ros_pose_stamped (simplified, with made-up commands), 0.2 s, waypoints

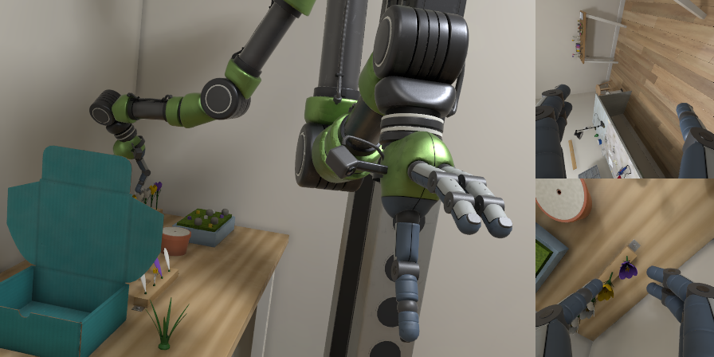R 483 -465 155, 0 0 -100, 85 52 0, 54, tips 0 -36 145, 12 35 146, -12 35 147. L 82 710 389, 1 83 -56, 2 -56 -83, 126, tips 0 75 145, 12 -74 147, -12 -74 147. Base. Camera 279 1119 534, -12 -97 -19, -99 10 12
right_pose: {position: {x: 0.4826, y: -0.4653, z: 0.1555}, orientation: {x: -0.489, y: -0.872, z: -0.001, w: 0.001}}
right_gripper: {position: 0.0542}
right_thumb: {thumb_x: 0.0000, thumb_y: -0.0363, thumb_z: 0.1453}
right_index: {index_x: 0.0115, index_y: 0.0352, index_z: 0.1465}
right_middle: {middle_x: -0.0115, middle_y: 0.0348, middle_z: 0.1467}
left_pose: {position: {x: 0.0819, y: 0.7101, z: 0.3892}, orientation: {x: -0.883, y: -0.007, z: -0.007, w: 0.469}}
left_gripper: {position: 0.1261}
left_thumb: {thumb_x: 0.0000, thumb_y: 0.0752, thumb_z: 0.1454}
left_index: {index_x: 0.0115, index_y: -0.0741, index_z: 0.1465}
left_middle: {middle_x: -0.0115, middle_y: -0.0741, middle_z: 0.1465}
base: {forward: 0.0000, left: 0.0000, turn_left: 0.000}

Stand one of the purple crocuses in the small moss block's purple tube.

right_pose: {position: {x: 0.4831, y: -0.4641, z: 0.1380}, orientation: {x: -0.489, y: -0.872, z: -0.001, w: 0.002}}
right_gripper: {position: 0.0441}
right_thumb: {thumb_x: 0.0000, thumb_y: -0.0314, thumb_z: 0.1453}
right_index: {index_x: 0.0115, index_y: 0.0302, index_z: 0.1465}
right_middle: {middle_x: -0.0115, middle_y: 0.0299, middle_z: 0.1467}
left_pose: {position: {x: 0.0818, y: 0.7100, z: 0.3892}, orientation: {x: -0.883, y: -0.007, z: -0.007, w: 0.469}}
